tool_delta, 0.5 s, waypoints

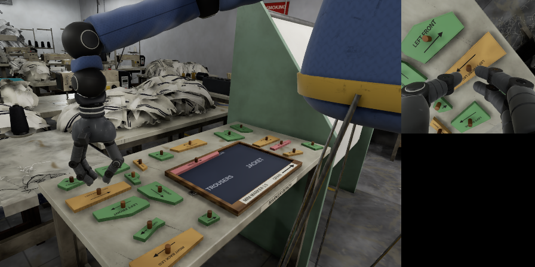R -270 362 623, 0 100 0, -100 0 0, 20, tips 0 -22 176, 15 21 178, -15 20 178. Base. Camera 427, 2 33 94, 100 -5 0

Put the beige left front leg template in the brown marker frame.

R499500511500500500495t500504500i500496500m500496500 B500500500
